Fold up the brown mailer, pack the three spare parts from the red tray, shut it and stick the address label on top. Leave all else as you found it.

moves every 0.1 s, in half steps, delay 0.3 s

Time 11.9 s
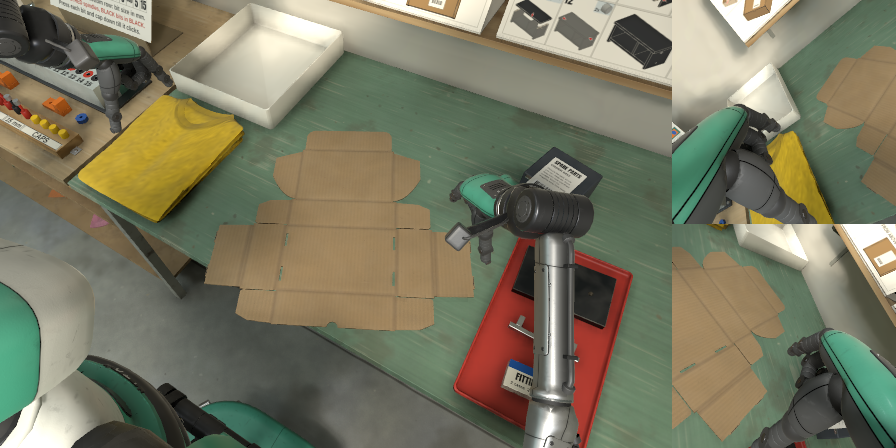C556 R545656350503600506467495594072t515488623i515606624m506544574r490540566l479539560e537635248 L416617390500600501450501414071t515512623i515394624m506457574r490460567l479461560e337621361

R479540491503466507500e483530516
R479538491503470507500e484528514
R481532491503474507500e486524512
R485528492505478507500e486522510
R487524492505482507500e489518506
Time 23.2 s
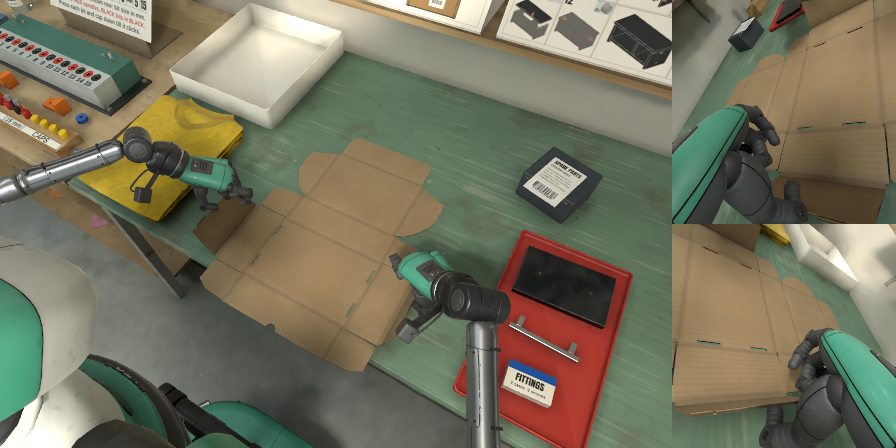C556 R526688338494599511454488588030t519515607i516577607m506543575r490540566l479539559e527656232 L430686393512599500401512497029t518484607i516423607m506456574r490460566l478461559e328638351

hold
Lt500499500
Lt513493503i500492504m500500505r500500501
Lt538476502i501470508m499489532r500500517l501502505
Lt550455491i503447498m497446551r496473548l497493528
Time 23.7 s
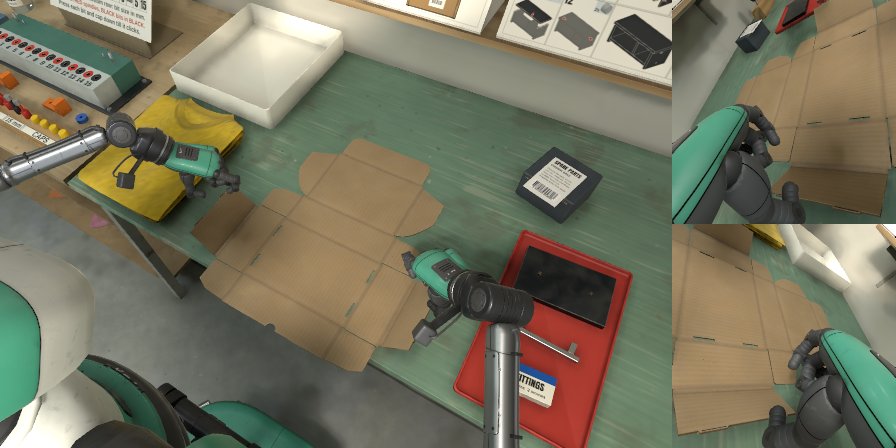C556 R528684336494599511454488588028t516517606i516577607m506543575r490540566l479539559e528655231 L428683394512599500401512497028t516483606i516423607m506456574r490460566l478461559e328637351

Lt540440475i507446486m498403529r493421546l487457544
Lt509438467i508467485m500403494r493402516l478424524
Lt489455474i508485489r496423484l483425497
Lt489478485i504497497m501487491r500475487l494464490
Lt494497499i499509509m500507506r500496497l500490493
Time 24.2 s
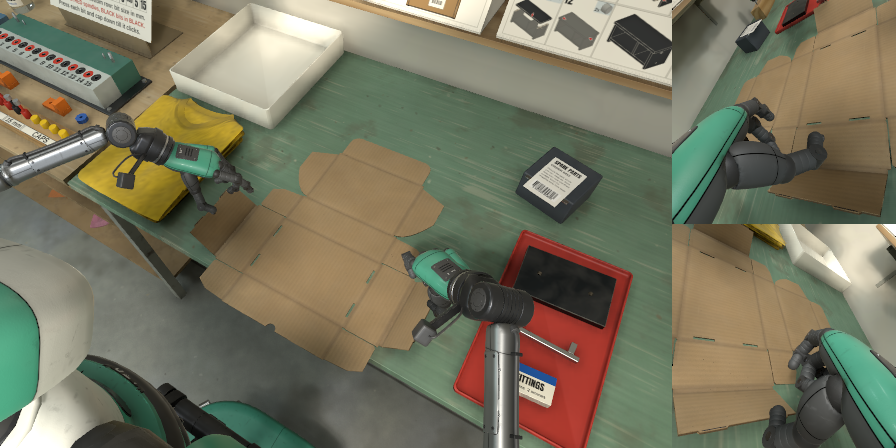C556 R528684336494599511454488588028t516517606i516577607m506543575r490540566l479539559e528655231 L428683394512599500401512497041t573431595i520365605m503384625r484411621l469442600e328637351

Lt497514510i491539526m499547521r501525514l501506505
Lt488528515i491571528m500588500r504568510l507537512
Lt476539509i495576516m501589467r507591476l516571493
Lt466541496i500556501m502556453r506568451l517567466
Lt475530493i500524497r504529456l506538460
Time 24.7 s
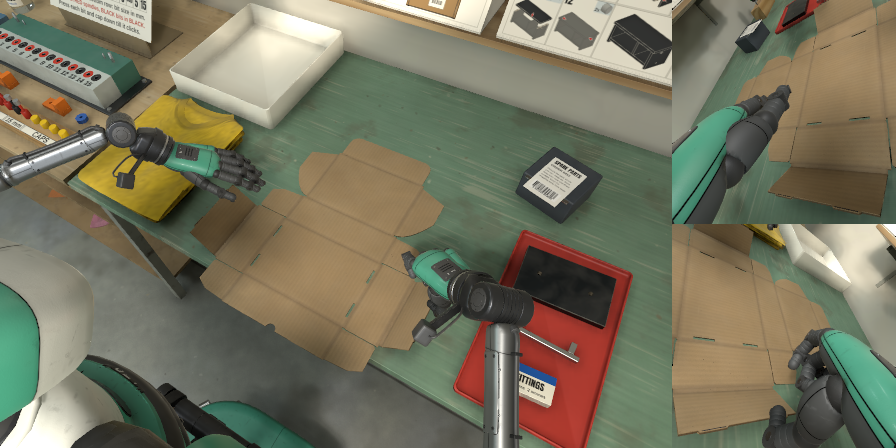C556 R528684336494599511454488588028t516517606i516577607m506543575r490540566l479539559e528655231 L428683394512599500401512497011t559406582i520381618m504380623r483376613l460388595e328637351

Lt486517494l504509473
Lm501501494r500501493l503500491
Lt498503498i500502499m500500495r500500495l501500495
Rt500498504i500503506m500500504 Lt497502499i501505498
Rt503491512i500512514m499502520r500498512l501499504 Lr500500499
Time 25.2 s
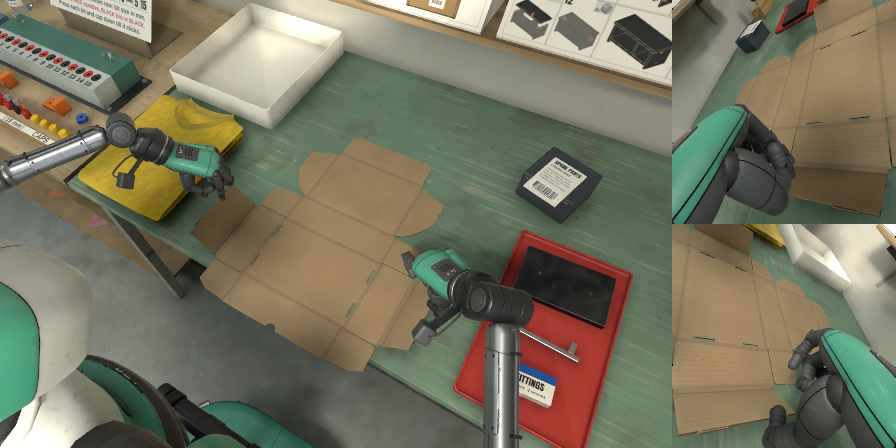C556 R528684336494599511454488588028t516517606i516577607m506543575r490540566l479539559e528655231 L427683394512599500401512497000t524453582i516447626m506456579r490460570l476462563e328637351

Rt500481516i502522516m498522541r499509538l501501527 Li501504499
Rt497476512i504524509m498555544r497544553l497524546 Li500503499
Rt498481505i505515503m499553529r498561542l491558540
Rm500539509r499552517l491559518 Li500501500
Rt500495499i502501500m500518500r500527501l497537499
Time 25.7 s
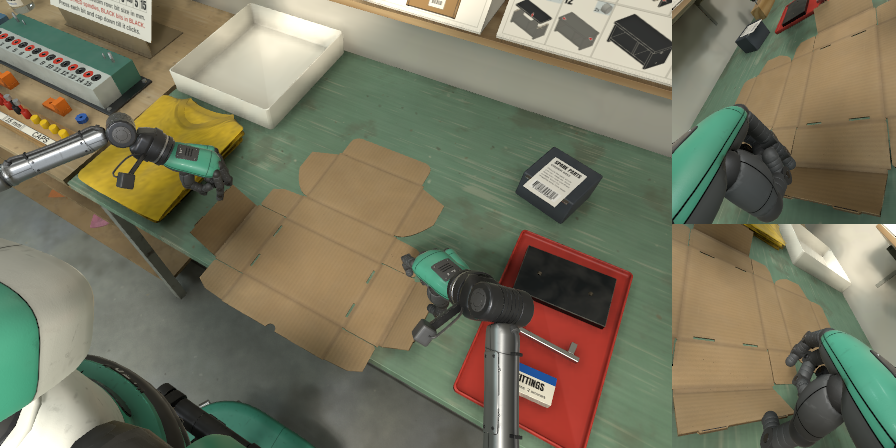C556 R528684336494599511454488588056t518504621i517596624m505553607r489541593l481536576e528655231 L428683394512599500401512497000t521455581i517452624m506456574r490460566l477462559e328637351

Rr500513498l501515494
Rl501508496 Li500499500
Rl500506497
hold
hold
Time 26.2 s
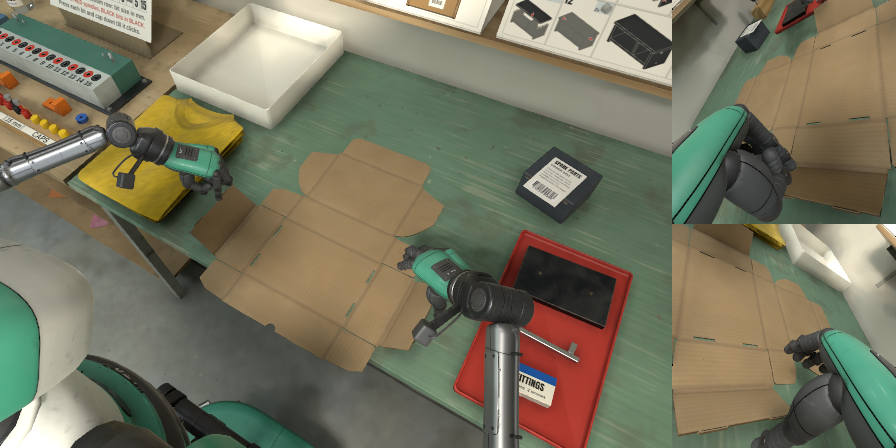C556 R528684336494599511454488588096t515488623i521606624m504606625r488605622l472600605e528655231 L428683394512599500401512497000t521456581i517453624m506456574r490460566l477462559e328637351

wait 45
R466498499498514500500t500510502i500492501m500496500r500496500l500497502 L506500513491492493500
R432496498496530499500t500516502i500486501m500491500r500491500l500493504 L512500526482484485500
R418496495498536500500t500516501i500485501m500488500r500489500l500491504 L514502528478480482500
R418496495498534500500t500506500i500494500m500488500r500489500l501491504 L514502528478480484500
R418496495498534500500t500504500i500496500m500495500r500491500l501493503 L514502528478480484500
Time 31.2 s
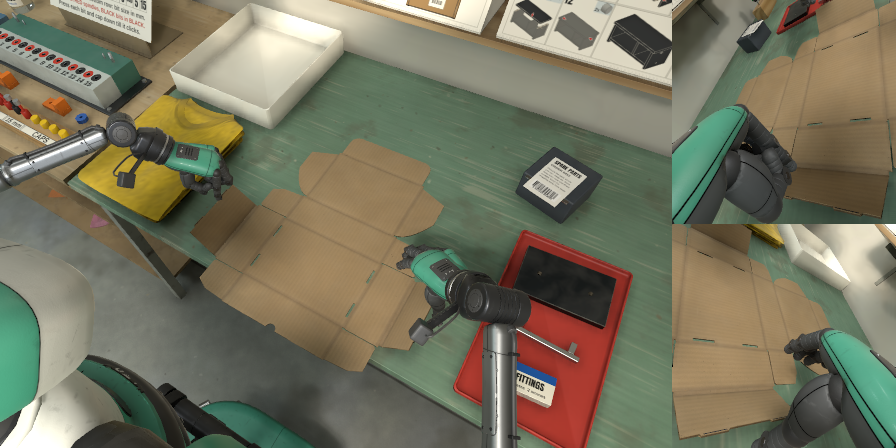C556 R523684336495599510460489591095t515492624i521601625m504604625r488604622l472603603e527655228 L429683396516599496402515492000t521456580i518454624m506456574r490460566l477462559e329639351

R417496497498534500500m500495500r500496500l500496502 L514502530478480484500
R417504503498532500500m500496500r500497500 L514504528478480482500
R415514511498530500500 L514504528478480482500
R412524519500526500500 L514504528478480484500
R411530525500524500500 L516504529478480484500
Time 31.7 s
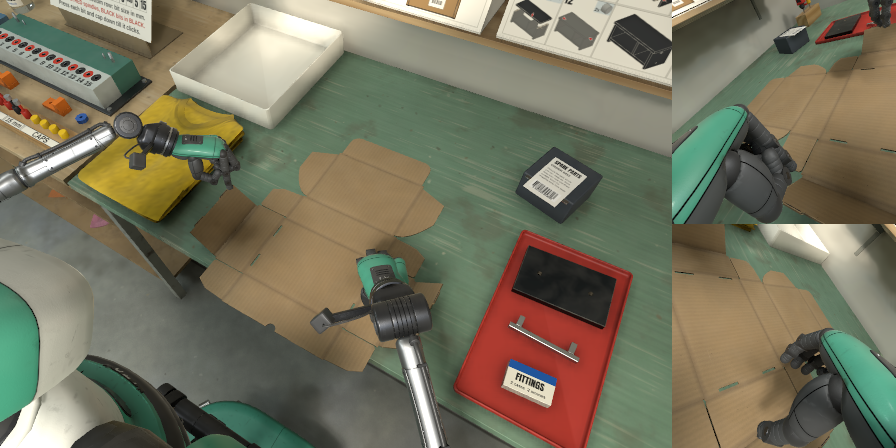C556 R501684335499600509492491599070t515505624i521589625m504591625r488590622l472591608e523661229 L433683404533592480408526470000t521456580i518455624m506456574r490460566l477462559e334644351

R411532527500522498500 L516502529478480484500
R411534527500522498500 L514504526480480483500e516514502
R411534527500522498500 L514504526480480483500
R411534525500522498500 L512504526478480484500
R411534525500522498500 L514504526478480484500i500498501
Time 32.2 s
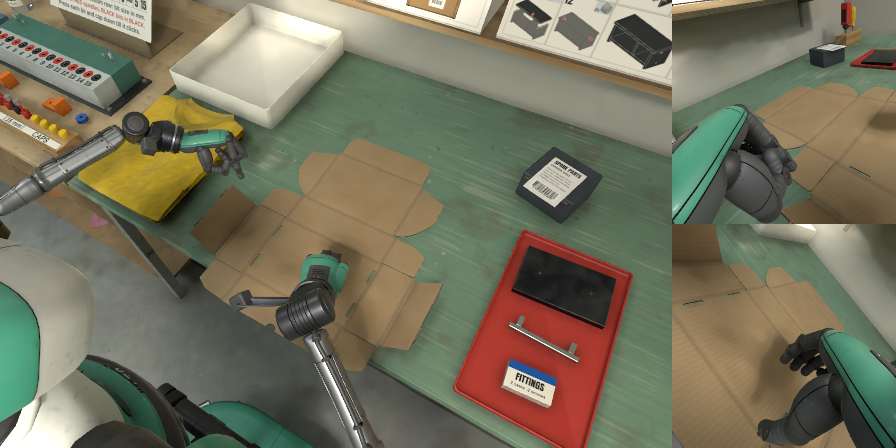C556 R477691341502600508515491598068t515506625i521589625m504588625r488589622l472591609e507676243 L438683411551580469420531448000t521456580i518455624m506456574r490460566l477462559e339649352

R417536524500520500500 L514504526478480484500
R447536514500512500500 L514504526478480484500
R481534503505504497500 L516504527478480484500
R498524498513500492500 L516504525480480483500
R501512494520500489500 L516504525480480483500
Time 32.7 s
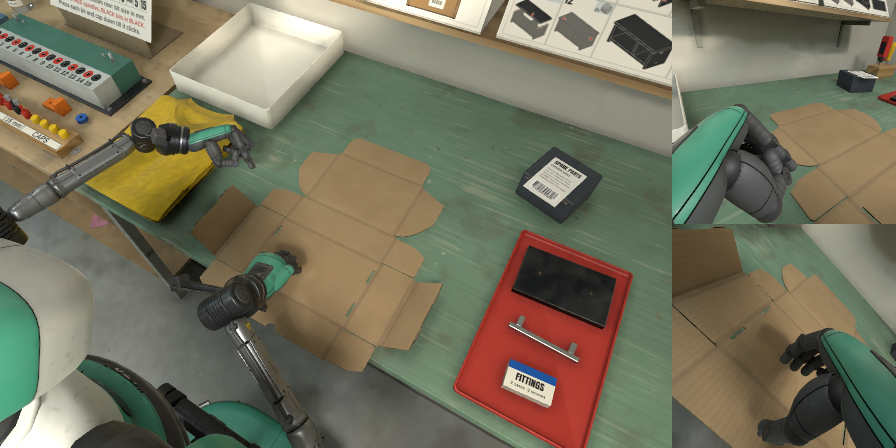C556 R456700348504600508533491594068t515506625i521589625m504588625r488589622l472591609e490683254 L442684417567566465435530430000t521456580i518453624m506456574r490460566l477462559e343653352

R497506491524500488500 L514504524478480484500
R497506491527500484500 L516504527478480484500
R497506491527500484500t499500500 L516504527478480484500
R499506492527500484500e514498476 L516504525478480484500
R499506492529500484500e513496480 L516504525478480484500
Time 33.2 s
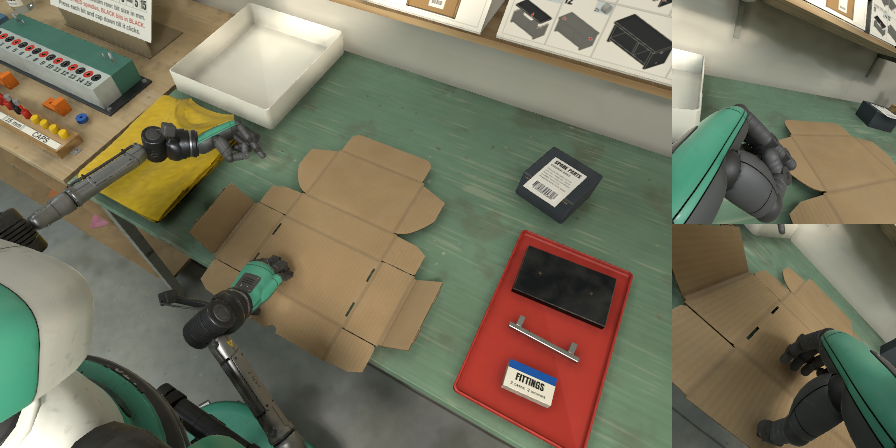C556 R453705348512597520534477591068t516505624i521589625m504588625r488589622l472591609e489684249 L446685425582547467453522415000t521456580i518452624m506456574r490460566l477462559e349658351

R499506494527500484500t499500500 L515506523480480485500
R499506496516500488500 L510502514487488490500
L503502505
hold
hold
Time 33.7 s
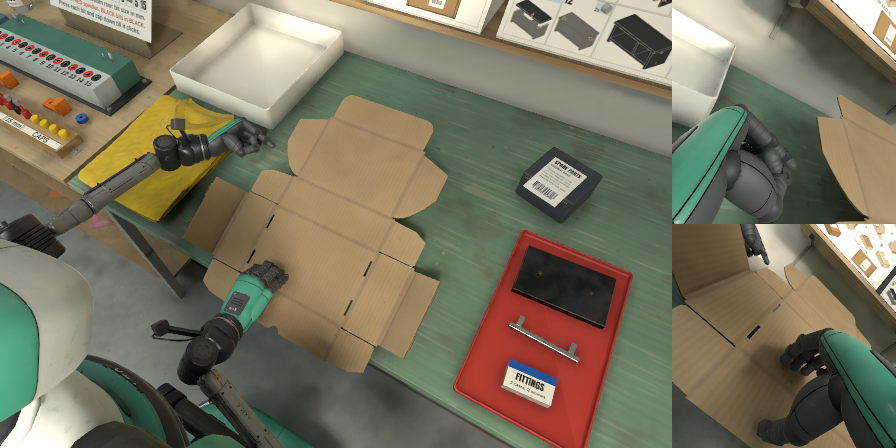C556 R452705347525586543529450582068t515505624i521589625m504588625r488589622l472591609e491684243 L451685432593528476472509404000t521456580i518452624m506456574r490460566l477462559e356662350

L533512495498506500500
L564522490496512499500
L579524486494514497500
L575522483494512499500
L575514475496510499500e555490509
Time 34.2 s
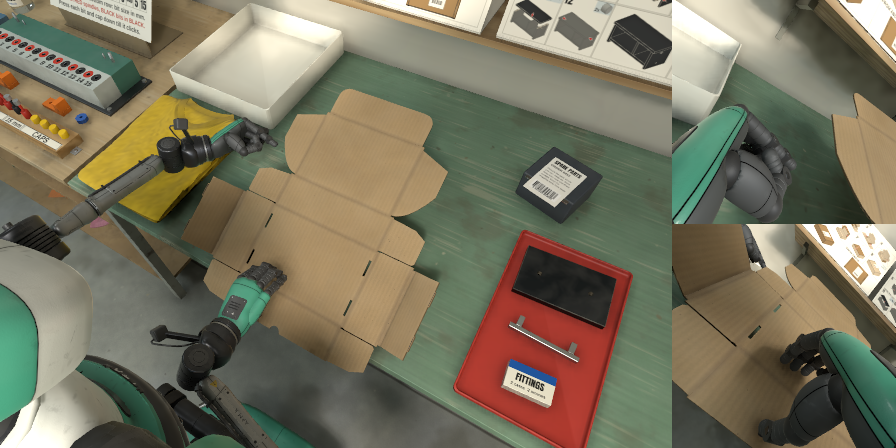C556 R452705346527585545528448581068t515506624i521589625m504588625r488589622l472591609e491684242 L454686432593526475472507404000t521456580i518452624m506456574r490460566l477462559e359663350

Rt499499500 L572504469500506502500e540494504
L572500467500506502500e535498497
R504502501498500500500 L566492464e529500496
R507504505489500506500 L530476460498502500500e477508494
R509502509478500513500t500498500 L493456454500502498500e430510495
